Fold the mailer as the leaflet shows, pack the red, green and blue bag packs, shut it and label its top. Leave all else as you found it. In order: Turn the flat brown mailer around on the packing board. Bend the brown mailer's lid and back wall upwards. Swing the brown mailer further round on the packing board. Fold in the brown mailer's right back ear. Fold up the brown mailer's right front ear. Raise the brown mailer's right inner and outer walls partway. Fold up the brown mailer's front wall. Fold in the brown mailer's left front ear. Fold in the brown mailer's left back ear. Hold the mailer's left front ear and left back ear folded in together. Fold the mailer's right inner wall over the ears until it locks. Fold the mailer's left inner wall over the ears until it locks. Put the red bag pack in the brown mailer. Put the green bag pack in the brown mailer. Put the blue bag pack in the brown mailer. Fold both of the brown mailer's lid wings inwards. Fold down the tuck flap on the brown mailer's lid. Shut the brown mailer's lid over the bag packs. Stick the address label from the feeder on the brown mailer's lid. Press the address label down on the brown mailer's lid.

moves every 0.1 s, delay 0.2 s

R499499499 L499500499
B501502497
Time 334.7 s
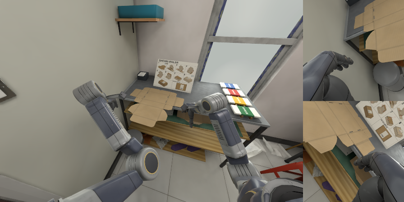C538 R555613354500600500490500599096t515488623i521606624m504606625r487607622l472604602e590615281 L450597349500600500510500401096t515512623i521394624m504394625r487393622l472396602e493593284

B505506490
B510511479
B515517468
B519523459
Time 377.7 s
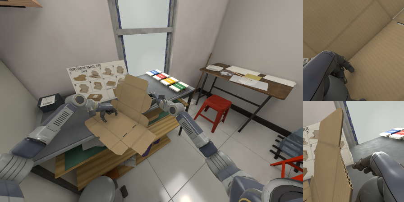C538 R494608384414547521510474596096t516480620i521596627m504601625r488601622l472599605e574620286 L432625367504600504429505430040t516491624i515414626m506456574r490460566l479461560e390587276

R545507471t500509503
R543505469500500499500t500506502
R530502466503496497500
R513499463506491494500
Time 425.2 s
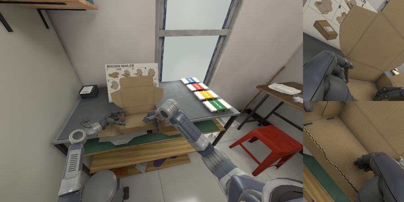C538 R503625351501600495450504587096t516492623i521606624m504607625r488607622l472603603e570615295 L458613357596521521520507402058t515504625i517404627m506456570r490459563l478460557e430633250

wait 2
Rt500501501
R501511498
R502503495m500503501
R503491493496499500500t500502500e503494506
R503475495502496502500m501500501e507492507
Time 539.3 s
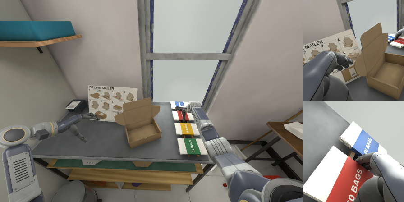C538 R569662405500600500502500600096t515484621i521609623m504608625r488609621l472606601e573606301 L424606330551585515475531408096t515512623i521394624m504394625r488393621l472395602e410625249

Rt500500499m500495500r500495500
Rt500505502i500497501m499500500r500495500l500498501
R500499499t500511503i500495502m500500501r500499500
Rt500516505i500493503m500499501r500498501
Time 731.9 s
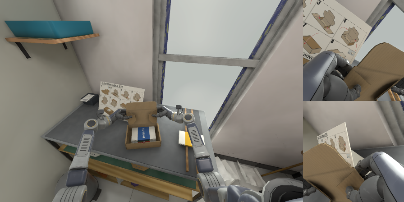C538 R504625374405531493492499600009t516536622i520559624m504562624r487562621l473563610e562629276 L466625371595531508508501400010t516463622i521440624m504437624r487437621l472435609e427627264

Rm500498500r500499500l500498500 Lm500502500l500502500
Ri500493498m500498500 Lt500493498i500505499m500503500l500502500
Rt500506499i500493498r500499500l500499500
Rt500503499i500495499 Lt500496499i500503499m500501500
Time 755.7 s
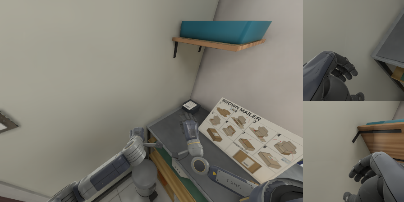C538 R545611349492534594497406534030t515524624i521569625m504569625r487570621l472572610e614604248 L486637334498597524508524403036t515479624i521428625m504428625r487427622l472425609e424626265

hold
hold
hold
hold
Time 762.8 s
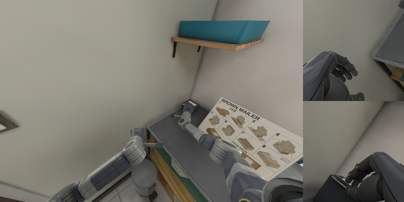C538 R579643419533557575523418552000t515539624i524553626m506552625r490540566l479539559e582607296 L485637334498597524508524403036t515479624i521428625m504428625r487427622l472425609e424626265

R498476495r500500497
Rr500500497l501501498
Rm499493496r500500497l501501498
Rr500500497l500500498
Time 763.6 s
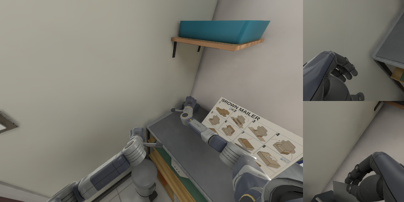C538 R579630417533557575523418552000t515542624i524552626m507553624r490540559l479540554e587606294 L485637334498597524508524403036t515479624i521428625m504428625r487427622l472425609e424626265

R492482482502490500500 L484495496497509501500
R488474475503485501500r499501499 L477494494496514502500
R487469470504483501500e531498468 L473493493496516502500
R485468467504482500500 L472492493495516502500
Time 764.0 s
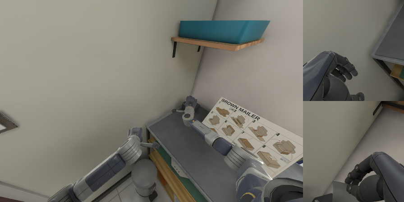C538 R576625412525556579518417553000t515542624i524551626m507553624r490541557l478541551e595607285 L481636333499598520497520402036t515479624i521428625m504428625r487427622l472425609e418626260

R483467465503482500500r500501499l500501499 L472492493495516502500e471487491
R483468464502482501500 L473492494495517502500e471484492
R482469462502483501500 L476494494495515502500e476485493
R482469461502485501500 L481495495496511502500
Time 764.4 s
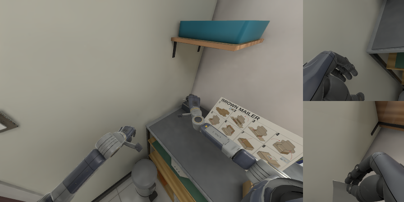C538 R569611398502552585504415552000t515542624i524551626m507553624r490542556l478542551e607605271 L469632331500599514472513405036t515479624i521428625m504428625r487427622l472425609e406621255

R481470461502486501500e518486475 L488497496498507501500
R481472460501487500500e518481477 L495498498499503500500
R483476464500490500500 L499499499
R487482472500493500500
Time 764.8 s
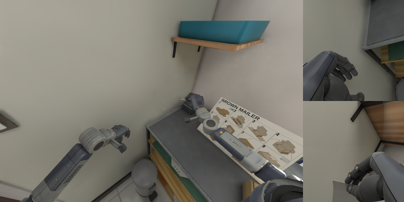C538 R559597379481549585493413549000t515542624i524551626m507553624r490542556l478542550e615598259 L462630329500600509458508410036t515479624i521428625m504428625r487427622l472425609e401618253

R491489482500496500500
hold
hold
L500500499
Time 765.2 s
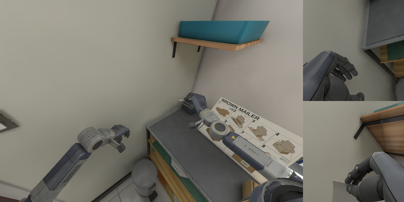C538 R555591371476549584490413548000t515542624i524551626m507553624r490542556l478542550e618594255 L462630329499600509458508410036t515479624i521428625m504428625r487427622l472425609e401618254

R500499499
hold
hold
B499500495
B498499487
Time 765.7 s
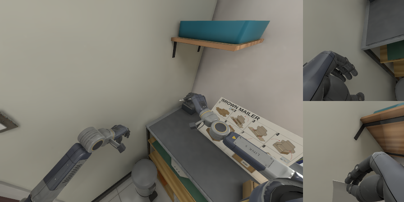C538 R555592371476549584490413548000t515542624i524551626m507553624r490542556l478542550e618594254 L462631329499600509458508409036t515479624i521428625m504428625r487427622l472425609e401618253

B497499477
B496499468
Rm499492496r500501500 B495499458
B494498450
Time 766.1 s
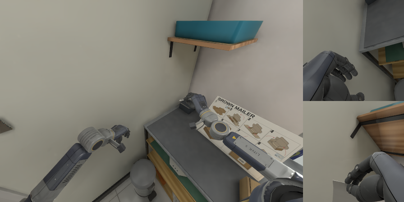C538 R555592371476549584490413548000t515542624i524551626m507553624r490542556l478542550e619594252 L462631329500600509458508409036t515479624i521428625m504428625r487427622l472425609e401618254

B493498443
B492498438
B492498432
B491497427
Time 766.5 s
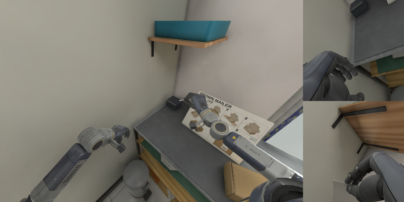C538 R555592371476549584490413548000t515542624i524551626m507553624r490543556l478542550e619594251 L462631329500600509458508409036t515479624i521428625m504428625r487427622l472425609e402618255

B490497423
B490497421
B490498420
B490498419
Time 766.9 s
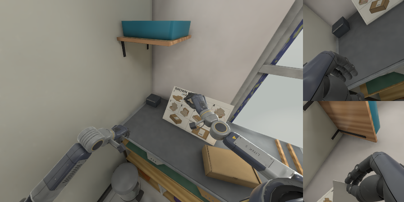C538 R555592371476549583490413548000t515542624i524551626m507553624r490543556l478542550e619594250 L462631329499600509458508409036t515479624i521428625m504428625r487427622l472425609e402618256

B490498420
B490497423
B491497427
B491498431
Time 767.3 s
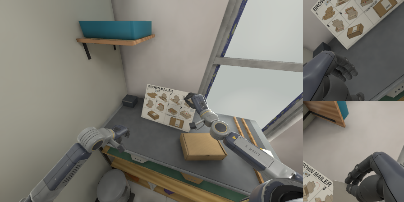C538 R555592371476549584490413548000t515542624i524551626m507553624r490543556l478542550e619594250 L462631329499600509458508409036t515479624i521428625m504428625r487427622l472425609e402618256

B492498437
B493498443
B494498450
B495499458
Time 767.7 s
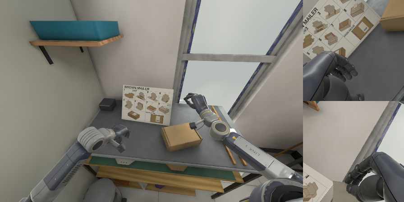C538 R555592371476549584490413548000t515541624i524551626m507553624r490543556l478542550e619594252 L462631329499600509458508409036t515479624i521428625m504428625r487427622l472425609e401618255

B496499467
B497499476
B498499486
Rt503513495i498494498m499492495
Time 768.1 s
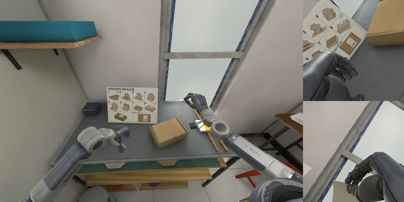C538 R555592372476549584490413548000t515541624i524551626m507553624r490543556l478542550e618594254 L462631329499600509458508409036t515479624i521428625m504428625r487427622l472425609e401618254

hold
hold
hold
hold
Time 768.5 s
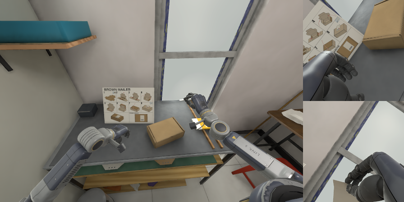C538 R555592372476549584490413548000t515541624i524552626m507552624r490543556l478542550e618594255 L462631329499600509458508409036t515479624i521428625m504428625r487427622l472425609e401618253

hold
hold
Re493514498
Re487525495
Re485526495
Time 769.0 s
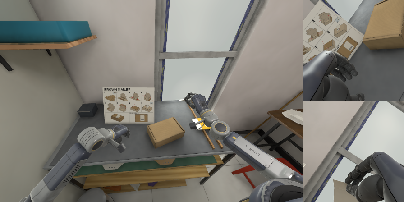C538 R555592371476549584490413548000t515541624i524552626m507552624r490543556l478542550e617596254 L462631329499600509458508409036t515479624i521428625m504428625r487427622l472425609e401618253

Re486522496
Re487518497
Re488516498
Re489515499
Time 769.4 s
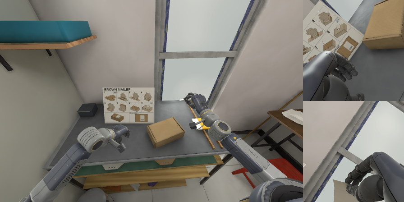C538 R555592371476549583490413549000t515541624i524552626m507552624r490543556l478542550e611606252 L462631329499600509458508409036t515479624i521428625m504428625r487427622l472425609e401618253

Re490513499
Re490512499
Re489512499
Re489511500
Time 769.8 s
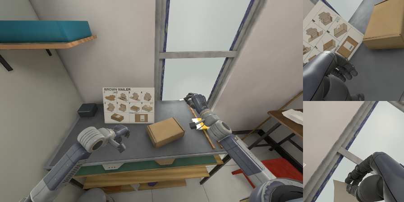C538 R555591371476549584490413548000t515541624i524552626m507552624r490543556l478542550e607612251 L462631329499600509458508409036t515479624i521428625m504428625r487427622l472425609e401618253

Re489511500
Re488511500
Re487512500
Re486512500
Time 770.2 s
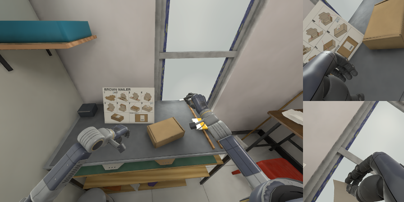C538 R555591371476549584490413548000t515541624i524552626m507552624r490543556l478542550e602617250 L462631329499600509458508409036t515479624i521428625m504428625r487427622l472425609e401618253

Re484513501
Re482514501
Re480514501
hold
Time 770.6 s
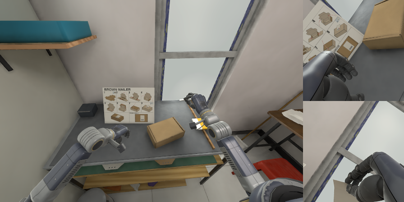C538 R555591371476549584490413548000t515541624i524552626m507552624r490543556l478542550e595622250 L462631329499600509458508409036t515479624i521428625m504428625r487427622l472425609e401618253

hold
Re497502501
hold
hold
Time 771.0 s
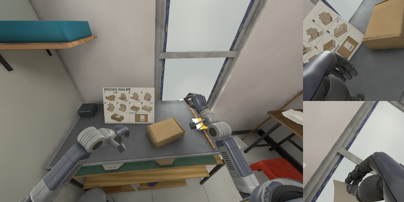C538 R555592371476549584490413548000t515541624i524552626m507552624r490543556l478542550e591625250 L462631329500600509458508409036t515479624i521428625m504428625r487427622l472425609e401618253

R498493492497498499500 L509498509499504501500t500494500i500506500m500506500r500506500l500506500
R497487484494495498500 L519496520498509501500
R496484477492491496500 L529495529496513502500t500494499i500503499m500501500r500506500l500506500
R492486473490487496500 L535494536495516502500t500498500i500503500m500503500
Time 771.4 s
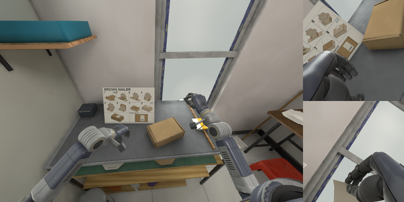C538 R554590369474552581488415551000t515541624i524552626m507552624r490543556l478542550e595623251 L465630332499600508454506411030t515476624i521431626m504431625r487430622l472428609e401615261

R487496473492484497500 L539492539496517502500t500496500i500505500m500505500r500505500l500505500
R483508477495482499500 L538492538496516502500i500504500m500505500r500505500l500505500
R483519486499484501500e510488491 L535493535496515502500t500496500i500504500m500505500e527470544
R484528494503486503500e480524496 L531494532497514501500m500501500e529472537
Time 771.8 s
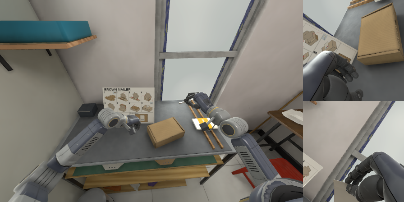C538 R548588357460563566471423556000t515541624i524552626m507552623r490543556l478542550e610608246 L482627349496600500433497426018t515470624i521437625m504436625r487437622l472435609e409602285

R481535500505486505500e456546499 L528495529497513501500t501490497i500506498m500503499
R479541504508486506500e440551503 L524495525497511501500t500498500i500501500m500501500
R477546505510486506500 L516496517499508501500t500494498i500503499m500503499
R477548506511487506500 L506498507t499503501i500498501m501500500
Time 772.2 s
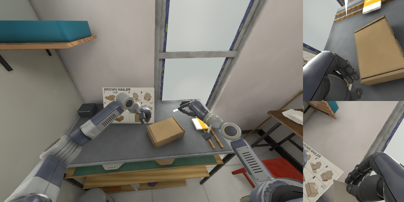C538 R541600356445557561466418546000t515541624i524552626m507552623r490543556l478542550e594623245 L494625361493600495421492440009t516464623i521441624m504439625r487439622l472437609e422591299

R480542505509489506500 Lt499503501m500499500
R485532504507491504500 Lm500499501
R492519502505495502500 Lt500502501
R497508501
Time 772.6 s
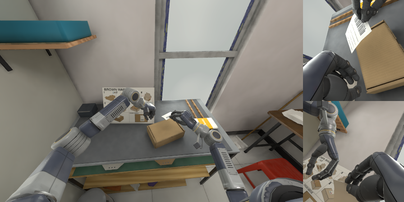C538 R532619359429543556468410528000t515541624i524552626m507552623r490543556l478542550e579631250 L497625364492600495418491444011t515466624i521440625m504439625r487439622l472437609e425589300

Rm499493497
hold
hold
R502502494e503499497
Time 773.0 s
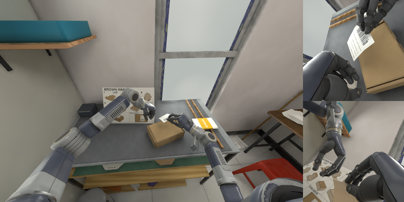C538 R530623360427540555468408524000t515541624i524552626m506552624r490543556l478542550e578631251 L497625364492600495418491444012t515467624i521440625m504439626r487439622l472437609e425589300

R506506491e499501493 L501500499
R506512491e494503493 L511503501
R503518493e494503496 L522506503
R502521496e496502499 L536510506500499500500
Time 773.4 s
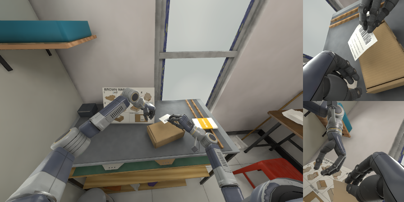C538 R532625357427540556468408524000t515541624i524552626m506552624r490543556l478542550e577632249 L498625365493600495418491443012t515467624i521440625m504439626r487439622l472437609e427589301

R503521498e497501500 L547513508
R505520496e498500500 L551516508500499500500
R507519494e498500499 L548518507
R507519494t502512495e499500499 L533528504501499499500
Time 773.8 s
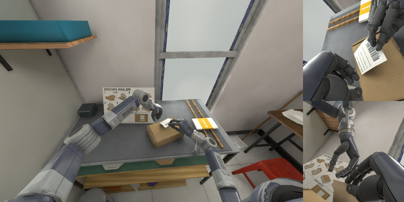C538 R534634356427540556468408524000t515541624i524552626m506552624r490543556l478542550e575633248 L515630368492600494418491443012t515467624i521440625m504439626r487439622l472437609e443587305

R506518494 L517536501
R504515496 L505531499
R502511497 L500520499
R500505498 L499513499
